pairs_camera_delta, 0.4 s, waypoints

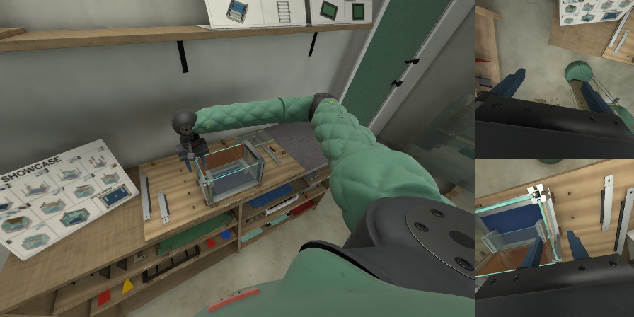R -172 34 668, 0 72 69, -89 31 -33, 48. L -732 47 93, 0 73 69, 89 -31 33, 110. Base. Head -27 43. Camera 1536, 0 -72 -69

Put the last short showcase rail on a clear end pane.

R: position x=-127 y=+61 z=-33 rotation rx=-0.1 ry=-0.2 rz=+0.1 | L: position x=-1 y=+0 z=+0 rotation rx=+0.0 ry=+0.0 rz=-0.1 | base forward=+0 left=+0 turn_left=+0.0 | head pan=+0.1 tilt=+0.0
